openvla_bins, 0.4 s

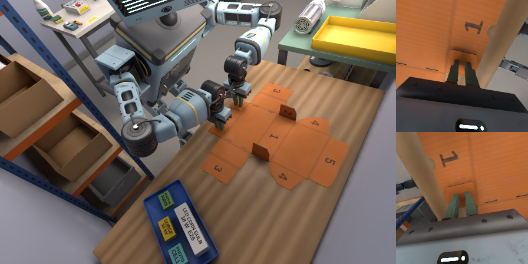R 96 -24 958, 21 59 78, 77 40 -50, 16. L 189 -134 1017, 20 60 78, -77 -40 50, 15. Base. Camera 776, -20 -59 -78

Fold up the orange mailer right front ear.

126 123 121 129 129 128 37 126 123 121 128 128 128 36 128 128 128
